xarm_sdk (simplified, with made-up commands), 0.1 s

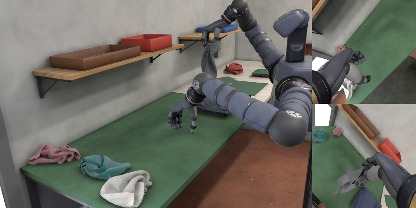R 408 -112 438, 13 1 -99, 99 0 13, 0, tips 15 52 119, 21 62 126, 2 57 124, -12 53 122, -28 55 109. L 459 289 193, 0 0 -100, -82 58 0, 52, tips 15 -13 124, 21 -80 125, 4 -80 125, -13 -81 122, -27 -83 109. Base. Camera 271 1321 647, 27 -91 -32, -96 -26 -5
right.set_servo_cartesian([408.0, -111.8, 438.1, 172.3, -0.4, 89.9])
right.set_gripper_position(0)
right.move_thumb(14.9, 52.3, 118.8)
right.move_index(20.6, 61.7, 126.0)
right.move_middle(2.3, 56.8, 124.1)
right.move_ring(-12.1, 53.1, 122.0)
right.move_little(-27.5, 55.1, 109.2)
left.set_servo_cartesian([459.4, 288.7, 192.7, -179.9, 0.0, -125.3])
left.set_gripper_position(457)
left.move_thumb(14.7, -13.3, 124.0)
left.move_index(21.4, -79.9, 125.0)
left.move_middle(3.9, -80.0, 125.0)
left.move_ring(-12.6, -81.0, 121.6)
left.move_little(-27.1, -83.1, 109.2)
base.move(0.0, 0.0, 0.0)

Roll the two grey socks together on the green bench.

right.set_servo_cartesian([408.7, -111.8, 421.3, 172.3, -0.4, 89.9])
right.move_thumb(20.9, 79.0, 100.8)
right.move_index(20.0, 35.3, 114.5)
right.move_middle(4.2, 46.3, 119.0)
right.move_ring(-12.1, 53.6, 121.8)
right.move_little(-27.4, 55.0, 109.2)
left.set_servo_cartesian([459.3, 288.4, 192.8, -179.8, -0.1, -125.3])
left.set_gripper_position(459)
left.move_thumb(14.8, -13.5, 124.0)
left.move_index(21.3, -79.6, 125.0)
left.move_middle(3.9, -79.2, 125.0)
left.move_ring(-12.6, -81.1, 121.6)
left.move_little(-27.0, -83.1, 109.2)
